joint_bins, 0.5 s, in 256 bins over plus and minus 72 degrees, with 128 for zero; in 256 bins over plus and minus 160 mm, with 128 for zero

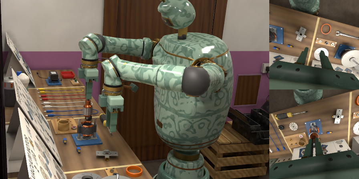R joints 104 11 -82 88 136 -122 120, 485 -3 199, 0 0 -100, 0 100 0, 9. L joints 118 53 -105 113 132 -103 90, 462 247 169, 0 0 -100, 0 100 0, 40. Torso joints 278. Base. Camera 829 1399 682, -35 -89 -30, -94 34 7

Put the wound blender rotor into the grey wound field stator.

122 128 127 129 120 132 126 0 128 128 128 128 128 128 128 93 128 128 128 128
